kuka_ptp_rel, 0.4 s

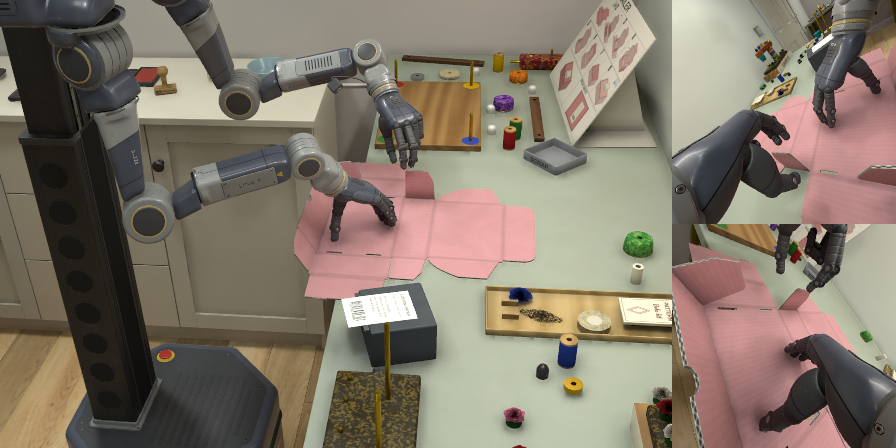R joints 14 15 -36 86 20 -61 -19, 493 -38 15, 3 1 -100, 78 62 3, 96, tips 15 -11 123, 21 106 124, 4 106 126, -13 107 121, -27 103 103. L joints 13 27 -9 75 52 -76 -63, 563 112 90, 15 -25 -96, -52 80 -30, 50, tips 15 -15 124, 24 -79 125, 6 -80 125, -10 -41 64, -22 -39 58. Torso joints 650. Base. Camera 702 -1519 978, -14 83 -54, 99 14 -4

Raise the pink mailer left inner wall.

R: PTP_REL {A1 -0.04, A2 0.11, A3 0.01, A4 -0.17, A5 0.06, A6 0.04, A7 0.01}
L: PTP_REL {A1 9.38, A2 -13.25, A3 6.37, A4 10.02, A5 8.01, A6 -5.62, A7 -9.25}
L: GRIP(50.4)
L: SET_ring({ring_x 0.0, ring_y 1.0, ring_z 0.8})
